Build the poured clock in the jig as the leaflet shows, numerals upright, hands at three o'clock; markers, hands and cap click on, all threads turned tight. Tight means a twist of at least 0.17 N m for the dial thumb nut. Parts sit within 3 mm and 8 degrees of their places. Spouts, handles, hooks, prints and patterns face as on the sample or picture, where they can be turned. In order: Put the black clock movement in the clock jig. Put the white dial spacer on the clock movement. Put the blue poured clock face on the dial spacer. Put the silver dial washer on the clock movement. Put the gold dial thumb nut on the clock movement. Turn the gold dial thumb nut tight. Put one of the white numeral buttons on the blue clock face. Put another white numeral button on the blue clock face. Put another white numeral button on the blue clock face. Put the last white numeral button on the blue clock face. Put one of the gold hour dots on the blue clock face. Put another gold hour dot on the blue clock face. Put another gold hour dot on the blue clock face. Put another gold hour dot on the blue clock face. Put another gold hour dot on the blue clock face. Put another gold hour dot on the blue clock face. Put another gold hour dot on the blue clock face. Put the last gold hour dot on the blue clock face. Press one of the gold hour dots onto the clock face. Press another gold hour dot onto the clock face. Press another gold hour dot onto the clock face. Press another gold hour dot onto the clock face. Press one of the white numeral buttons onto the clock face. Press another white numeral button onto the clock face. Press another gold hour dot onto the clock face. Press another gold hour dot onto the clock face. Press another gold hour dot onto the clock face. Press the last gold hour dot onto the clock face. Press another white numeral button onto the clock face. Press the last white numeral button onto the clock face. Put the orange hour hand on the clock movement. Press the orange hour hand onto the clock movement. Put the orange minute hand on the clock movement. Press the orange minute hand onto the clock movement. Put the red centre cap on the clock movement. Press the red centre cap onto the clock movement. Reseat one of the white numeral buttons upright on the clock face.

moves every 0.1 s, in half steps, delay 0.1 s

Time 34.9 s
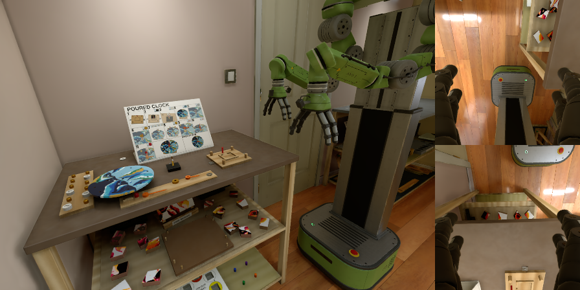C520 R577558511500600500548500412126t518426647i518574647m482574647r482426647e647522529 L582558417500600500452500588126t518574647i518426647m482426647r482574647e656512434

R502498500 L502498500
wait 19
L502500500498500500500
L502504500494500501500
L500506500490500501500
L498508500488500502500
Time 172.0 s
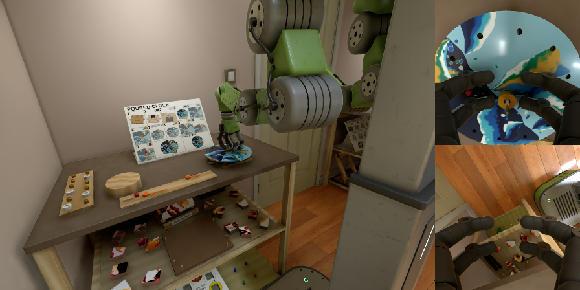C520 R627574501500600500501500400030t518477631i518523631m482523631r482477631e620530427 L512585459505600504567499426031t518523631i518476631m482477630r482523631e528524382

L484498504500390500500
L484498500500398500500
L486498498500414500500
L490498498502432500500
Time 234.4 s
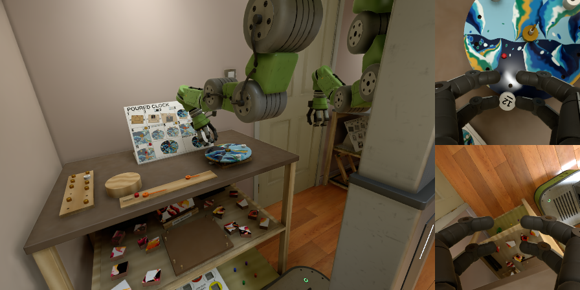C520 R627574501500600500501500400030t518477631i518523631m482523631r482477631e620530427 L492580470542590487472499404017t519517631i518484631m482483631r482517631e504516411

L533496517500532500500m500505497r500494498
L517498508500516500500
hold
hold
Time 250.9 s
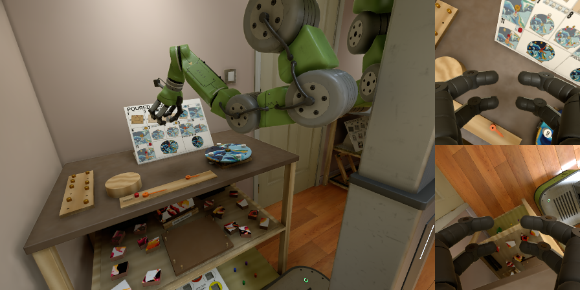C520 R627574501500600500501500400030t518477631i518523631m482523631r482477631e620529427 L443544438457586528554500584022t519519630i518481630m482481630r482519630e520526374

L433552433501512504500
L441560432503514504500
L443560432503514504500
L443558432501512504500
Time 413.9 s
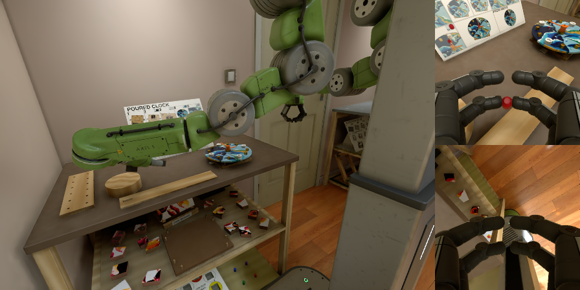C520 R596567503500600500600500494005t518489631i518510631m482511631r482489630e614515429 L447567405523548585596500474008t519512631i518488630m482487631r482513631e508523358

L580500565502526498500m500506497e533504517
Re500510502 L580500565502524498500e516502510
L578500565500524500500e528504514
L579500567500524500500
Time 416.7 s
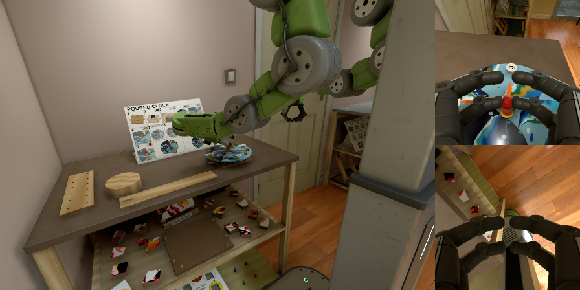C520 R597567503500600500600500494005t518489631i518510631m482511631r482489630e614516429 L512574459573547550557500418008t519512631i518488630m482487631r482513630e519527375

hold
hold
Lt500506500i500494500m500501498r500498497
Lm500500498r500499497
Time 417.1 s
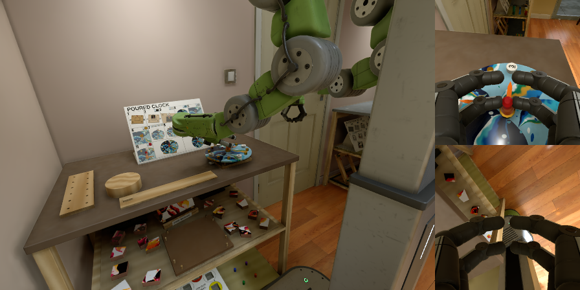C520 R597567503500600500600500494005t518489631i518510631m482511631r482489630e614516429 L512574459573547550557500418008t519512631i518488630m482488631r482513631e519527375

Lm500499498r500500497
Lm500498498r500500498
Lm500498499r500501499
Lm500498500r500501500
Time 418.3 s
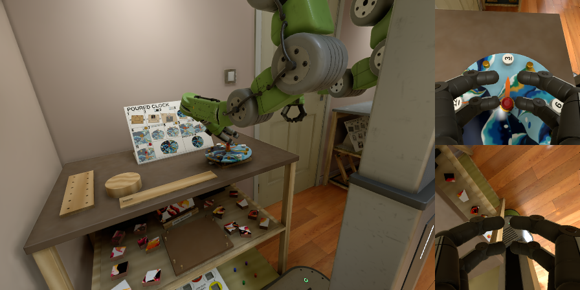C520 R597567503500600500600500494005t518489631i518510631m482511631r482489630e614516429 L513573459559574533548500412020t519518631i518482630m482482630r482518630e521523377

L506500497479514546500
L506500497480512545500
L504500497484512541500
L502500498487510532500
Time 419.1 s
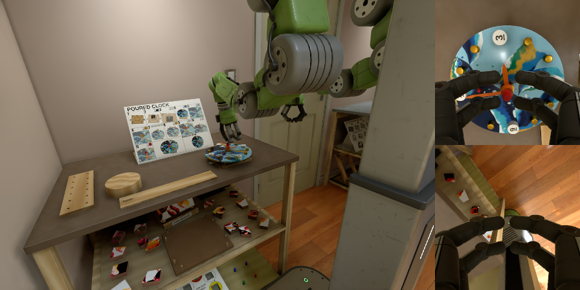C520 R597568503500600500600500494005t518489631i518510631m482511631r482489630e614516429 L513574458516598506534500406013t519514631i518485630m482485630r482515630e527520381

Lt500497500i500505500m500505500r500495500
Li500505500m500505500
Lt499496500i500505500m500505500r500495500
Lt499496500i500505500m500505500r500495500
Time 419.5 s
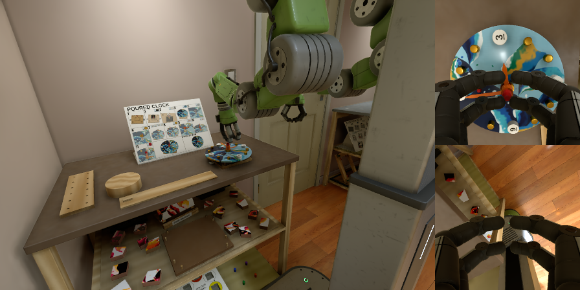C520 R597567503500600500600500494005t518489631i518510631m482511631r482489630e614516429 L513574458516599506534500406005t519511631i518490630m482490630r482510630e527520382

Lt500496500i500505500r500495500
Lt500498500i500501500m500501500r500499500
Lt500495497i500508495m500509495r500491495
Lt500498498i500504497m500505497r500496497
Li500504498r500496498
Lm500504498
hold
Lm500503498r500497498
hold
L499500496
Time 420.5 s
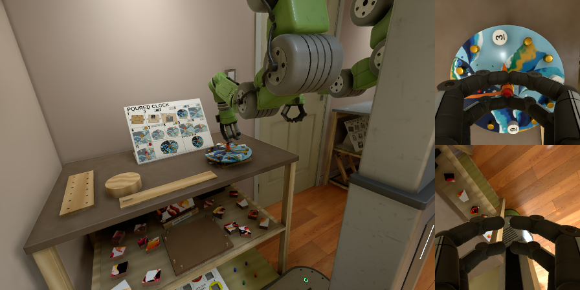C520 R597568503500600500600500494005t518489631i518510631m482511631r482489630e614516429 L513574458516598506534500406000t518507631i518495630m482494631r482506631e527520382

Li500503498
Lm500503498
Lt500499499
hold
L502500498i500502499r500498498
L502508498m500502498
L502518498
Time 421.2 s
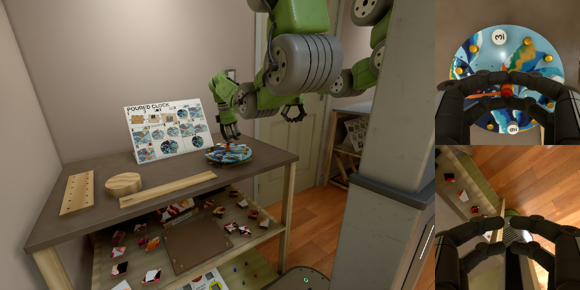C520 R597568503500600500600500494005t518489631i518510631m482511631r482489630e614516429 L513575458516598506534500406000t518507631i518495630m482494630r482507630e527520381

L501526496
L503534493
L505544491
L507552491
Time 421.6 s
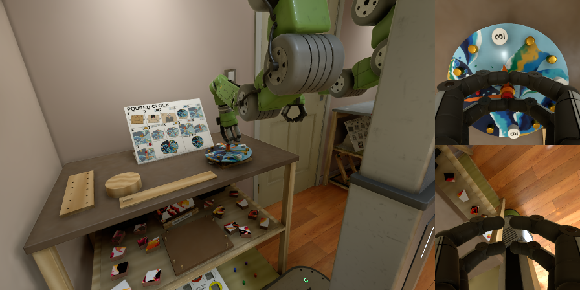C520 R597567503500600500600500494005t518489631i518510631m482511631r482489630e614516429 L513577458515599507535502406000t518507631i518495630m482494626r482507626e527521381

L507550491m500502504
L505544491r500497505
L503528491
L501512494
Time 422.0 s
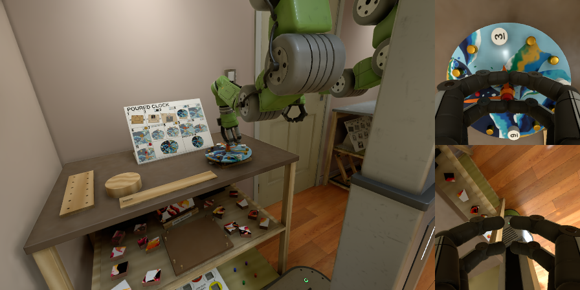C520 R597567503500600500600500494005t518489631i518510631m482511631r482489630e614516429 L513578458513599508535503406000t518507631i518495630m482494624r482507624e527522381

L499498496t500500499i500500499m500501505r500499505
L498486498t500503500i500496500m500496505r500503504
L500478498t500511501i500488500m500487503r500512503
L500470498t500513501i500485501m500485502r500514502
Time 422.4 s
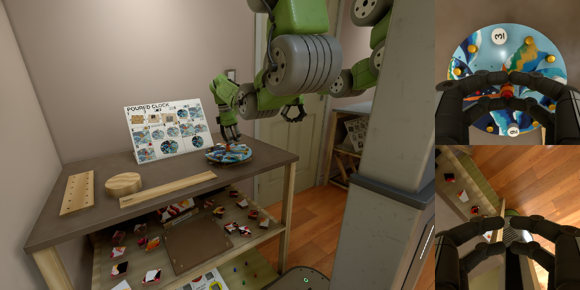C520 R597568503500600500600500494005t518489631i518510631m482511631r482489630e614516429 L513575459515599506534500406000t518509630i518493630m482492630r482508630e527521381

L501474494r500511501
L501480496t500504499i500494500m500494500
L502488498
hold
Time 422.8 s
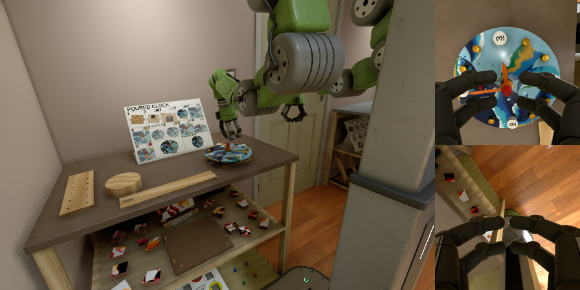C520 R597567503500600500600500494005t518489631i518510631m482511631r482489630e614516429 L513571458516599506534500406025t518521631i518480631m482479631r482520631e527518381

hold
Lm500501500r500499500
L502498498
L506486499
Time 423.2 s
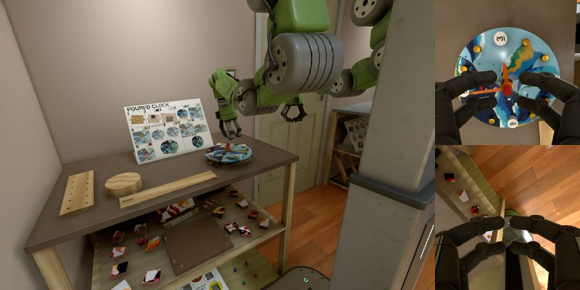C520 R597568503500600500600500494005t518489631i518510631m482511631r482489630e614516429 L513570458516598506534500406025t518521630i518480630m482479630r482521631e527518382

L516472502502500498500t500503500i500497500m500497500r500503500
L540466508503500491500t500508500i500491500m500491500r500509499
L565466517504502489500t500513503i500486504m500486504r500514503
L578466521504502487500t500514508i500485508m500485508r500515508
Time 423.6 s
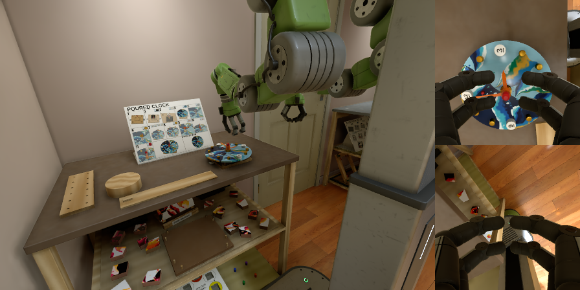C520 R597567503500600500600500494005t518489631i518510631m482511631r482489630e614516429 L519565460520598507534500406035t518525630i518475631m482475631r482525631e527516382

L580464520504500485500t500509507
L578464521506500485500
L578466519506500485500
L578466519506500485500
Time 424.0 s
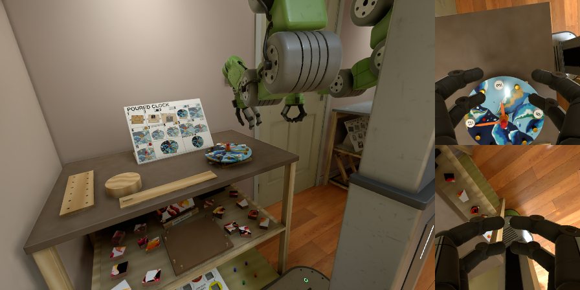C520 R597568503500600500600500494005t518489631i518510631m482511631r482489630e614516429 L537557465529595511534500406059t518537638i518462638m482462638r482538639e530512383

L578464521506500485500
L578464521504500485500
L574468519504500487500t500502500
L557474514504500489500
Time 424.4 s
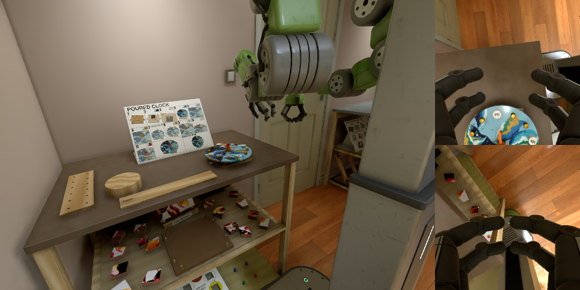C520 R597567503500600500600500494005t518489631i518510631m482511631r482489630e614516429 L554550470539591514534500406059t518537638i518462638m482462638r482538639e532510386

L538482509503500491500t500501501
L518490501
L506496497502500498500
hold
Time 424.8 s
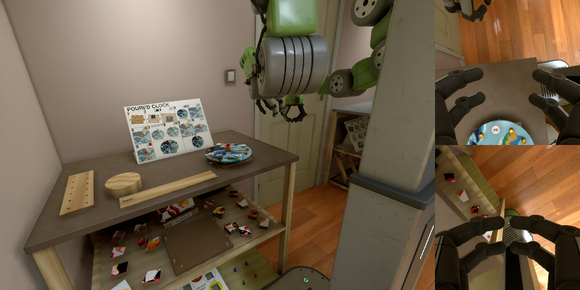C520 R597568503500600500600500494005t518489631i518510631m482511631r482489630e614516429 L561547472543589515534499406060t518538639i518462638m482462638r482538639e534509388

hold
hold
hold
R500494498 L500494498
R500482498e500480500 L500482498
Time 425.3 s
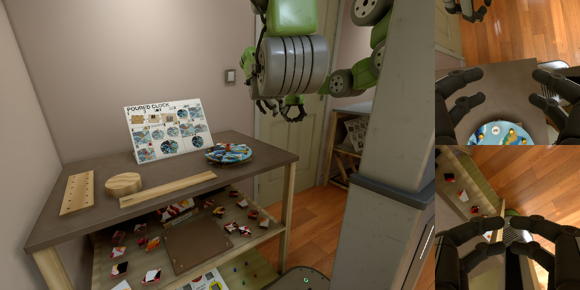C520 R597567503500600500600500494005t518489631i518510631m482511631r482489630e614516429 L561547472543589515534500406060t518538639i518462638m482462638r482538639e534509387

R500464498e500466500 L500464498e501488506
R499468496e500474500 L499468496e501494508
R499486496e500490500 L499486496e501498504
R500490498e500494502 L500490498e500494502
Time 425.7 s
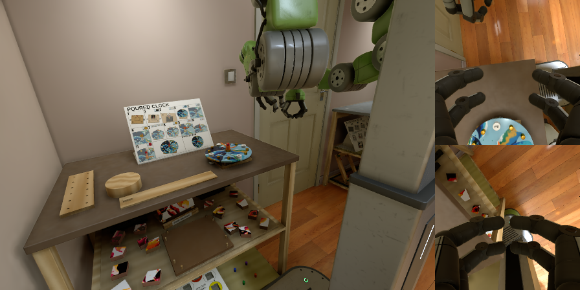C520 R597562503500600500600500494005t518489631i518510631m482511631r482489630e614511429 L561541472543589516534500406060t518538639i518462638m482462638r482538639e534507388

Re500496502 Le500494500
R500494498e500496500 L498496498e500496500
R500494498e500494500 L499496496e500496500
R500490498e500492500 L499492496e500494500
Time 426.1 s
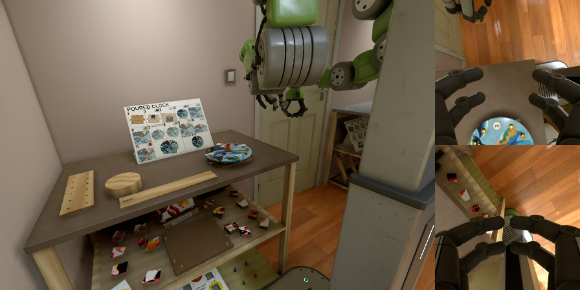C520 R597561503500600500600500494005t518489631i518510631m482511631r482489630e614510429 L561540472543589515534500406060t518538639i518462638m482462638r482538639e534506388

Re500494500 L499492496e500492500
R500492498e500494500 L500492498e500494502
R500494498e500496500 L500494498e500494502
R500494498e500496500 L500494498e500494500
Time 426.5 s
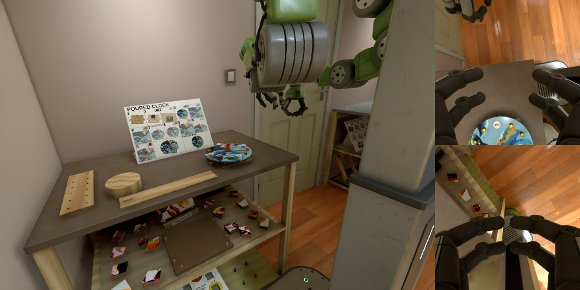C520 R597559503500600500600500494005t518489631i518510631m482511631r482489630e614508429 L561538472543589516534500406060t518538639i518462638m482462638r482538639e534504388

R500492498e500494500 L500492498e500494500
R500490498e500492500 L500490498e500494500
R499490496e500492500 L499490496e500494500
R499492496e500494500 L499492496e500494500
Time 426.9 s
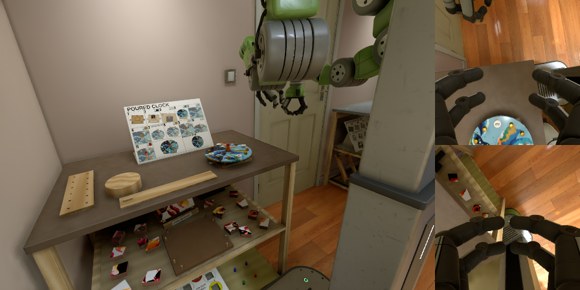C520 R597558503500600500600500494005t518489631i518510631m482511631r482489630e614507429 L561537472543589516534500406060t518538639i518462638m482462638r482538639e534503388

R500494498e500496500 Le500494500
R500492498e500494500 L500494498e500494500
R500490498e500492500 L500490498e500494500
Re500494500 Le500494500
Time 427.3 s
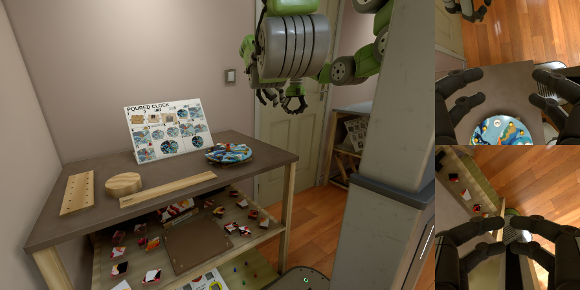C520 R597557503500600500600500494005t518489631i518510631m482511631r482489630e614506429 L561536472543589516534500406060t518538639i518462638m482462638r482538639e534501388

R499494496e500496500 L499494496e500494500
R500492498e500496500 L499494496e500494500
R500492498e500494500 L500492498e500494500
R500492498e500494500 L500492498e500494502
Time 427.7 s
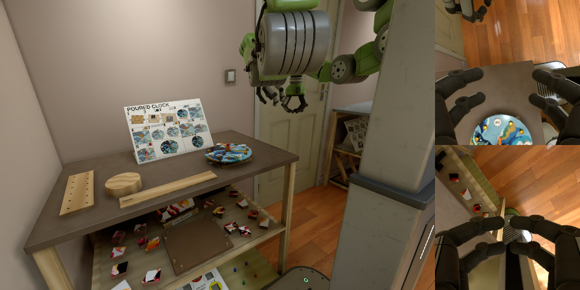C520 R597555503500600500600500494005t518489631i518510631m482511631r482489630e614505429 L561535472543589515534500406060t518538639i518462638m482462638r482538639e534500388

R499492496e500494500 Le500494500
R500492498e502494500 L499494496e500494500
Re500494500 L499494496e500496500
Re502496500 Le500498500
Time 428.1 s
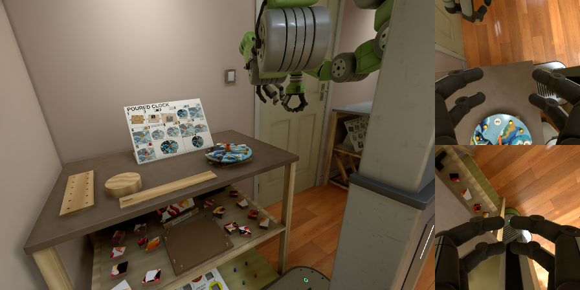C520 R597554503500600500600500494005t518489631i518510631m482511631r482489630e614503429 L561533472543589515534500406060t518538639i518462638m482462638r482538639e534499388

Re502498500 Le500498500
R499498496
hold
Re500490500 L497500496t500498497i500504496m500503496r500497496e499490496
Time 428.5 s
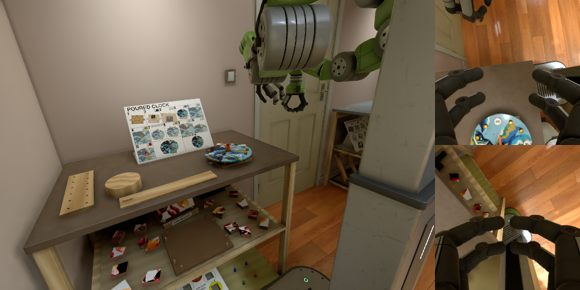C520 R597554503500600500600500494005t518489631i518510631m482511631r482489630e614502429 L561533472543589515534500406060t518538639i518462638m482462638r482538639e534498388

L488510488500498500500t500491492i500509492m500509492r500491492e498496484
Re500494500 L476522475500496502500t500488492i500512493m500512493r500489493e494512475
L458540460499494504500i500510496m500510496r500490496
L444548452499492504500i500502498m500502498r500498498
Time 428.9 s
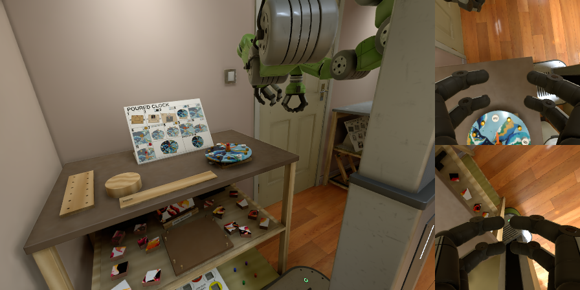C520 R597554503500600500600500494005t518489631i518510631m482511631r482489630e614501429 L557537469542589516536500407041t518528631i518472631m482471631r482529632e533499385

L437556445499490504500i500503499m500503499r500497499
L435560443499490504500t500498500i500502500
L435562443499490504500t500503504i500510497m500510497r500490497
L435562443499490504500t500499500i500501500m500501500r500498500
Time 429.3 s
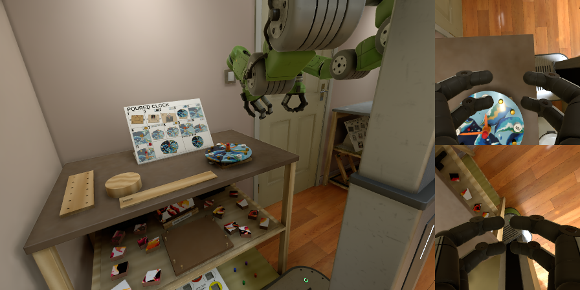C520 R597554503500600500600500494005t518489631i518510631m482511631r482489630e614501429 L543549458538591518543500410034t518525631i518475630m482475630r482525631e532504372

L435562443497490505500
L437560445497492505500t500497498
L444560450499492504500
L453562458499492504500
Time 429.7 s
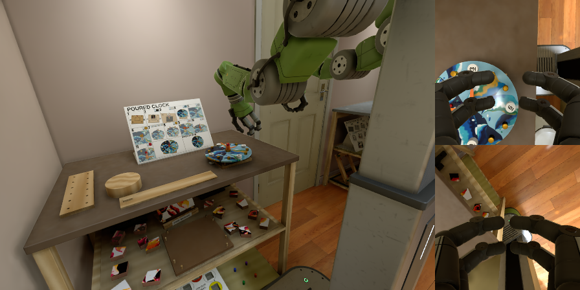C520 R597554503500600500600500494005t518489631i518510631m482511631r482489630e614501429 L530563446535592519549500413032t518524631i518476630m482476630r482523630e533508362

L468558472r500501500
L481554483498498502500
L491544491498498502500
L497532494
